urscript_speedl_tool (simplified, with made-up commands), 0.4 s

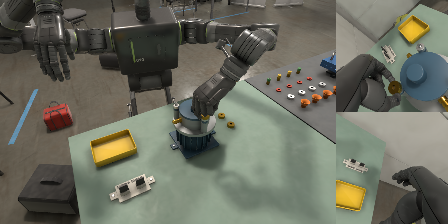R -299 288 559, 0 100 0, 17 0 -99, 96, tips 15 -12 123, 21 106 124, 4 106 125, -13 107 122, -28 104 102. L 94 439 500, 1 100 0, 93 -1 36, 12, tips 14 -28 124, 16 -66 125, 7 -44 70, -10 -40 62, -21 -39 56. Base. Camera 1417, -3 65 76, 100 5 0

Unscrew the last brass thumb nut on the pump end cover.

right: speedl(in_tool([0.000, 0.000, 0.000, 0.00, 0.00, 0.00]), a=5)
right: rq_move(0)
right: set_thumb([0.000, 0.000, 0.000])
right: set_index([0.000, 0.000, 0.000])
right: set_middle([0.000, 0.000, 0.000])
right: set_ring([0.000, 0.000, 0.000])
right: set_little([0.000, 0.000, 0.000])
left: speedl(in_tool([0.000, 0.002, 0.001, -0.01, 0.02, -1.77]), a=5)
left: rq_move(255)
left: set_thumb([-0.001, 0.003, 0.002])
left: set_index([0.000, 0.000, 0.000])
left: set_middle([0.000, 0.000, -0.009])
left: set_ring([0.000, -0.002, -0.009])
left: set_little([-0.002, -0.003, -0.007])
set_base([0.000, 0.000, 0.000])
